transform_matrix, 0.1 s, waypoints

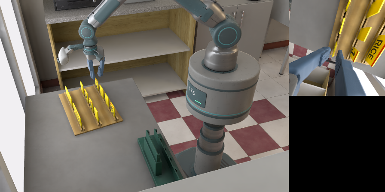R 566 -314 96, -1 -1 -100, 100 -7 0, 20. Camera 952 897 862, -39 -71 -58, -87 49 -1
matrix: 0.071 0.997 -0.005 0.566 0.997 -0.071 -0.005 -0.314 -0.006 -0.005 -1.000 0.096; gripper: 0.020

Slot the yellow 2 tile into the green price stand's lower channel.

matrix: 0.066 0.998 -0.008 0.560 0.998 -0.066 0.001 -0.314 0.000 -0.008 -1.000 0.058
